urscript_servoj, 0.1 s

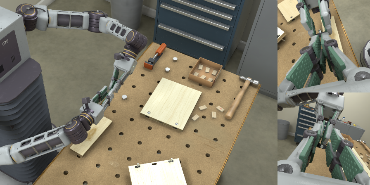R joints 51 22 -39 86 -60 57 -61, 631 67 201, 0 100 0, 100 0 1, 21. L joints 72 45 -52 86 117 -80 129, 631 122 189, 0 -81 -59, -100 0 1, 5. Torso joints 272. Camera 1207 -827 1373, -29 61 -74, 88 48 5
servoj([0.8963, 0.3906, -0.6794, 1.4995, -1.0407, 0.9882, -1.0604]) # right
rq_move(208) # right
servoj([1.2499, 0.7865, -0.9113, 1.5054, 2.0487, -1.3882, 2.2500]) # left
rq_move(244) # left
set_torso([0.272])

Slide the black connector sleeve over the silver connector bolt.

servoj([0.8953, 0.3836, -0.6845, 1.4958, -1.0452, 0.9815, -1.0639]) # right
rq_move(255) # right
rq_move(255) # left
